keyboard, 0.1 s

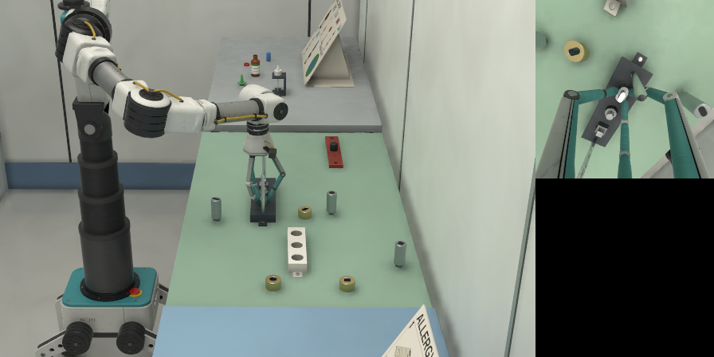R -20 1066 2043, 4 100 1, -100 4 4, 17, tips 0 -20 198, 12 6 198, -11 6 198. Base. Camera 1109, 0 44 90, 100 0 0

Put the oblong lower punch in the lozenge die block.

> f2 x16
